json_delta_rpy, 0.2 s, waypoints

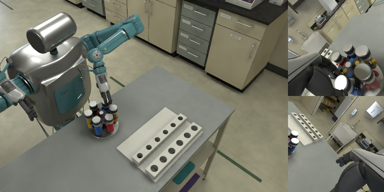R 299 -314 322, 0 0 -100, 100 -1 0, 96, tips 15 -12 123, 21 106 124, 4 106 125. L 394 25 152, 1 1 -100, -89 46 0, 41, tips 15 -18 125, 21 -75 126, 4 -74 125. Base. Camera 1035 -568 1016, -40 59 -70, 83 56 1

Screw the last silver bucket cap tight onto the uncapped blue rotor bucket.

{"right": {"position": {"x": 0.4, "y": 0.1, "z": -0.1}, "thumb": {"thumb_x": 0.0, "thumb_y": 0.1, "thumb_z": 0.0}, "index": {"index_x": 0.0, "index_y": -0.1, "index_z": 0.0}}, "left": {"position": {"x": 1.2, "y": -0.9, "z": 0.0}, "rotation": {"roll": 0.0, "pitch": 0.0, "yaw": 28.7}, "thumb": {"thumb_x": -0.2, "thumb_y": -0.1, "thumb_z": 0.0}, "middle": {"middle_x": 0.0, "middle_y": 0.4, "middle_z": 0.0}}}
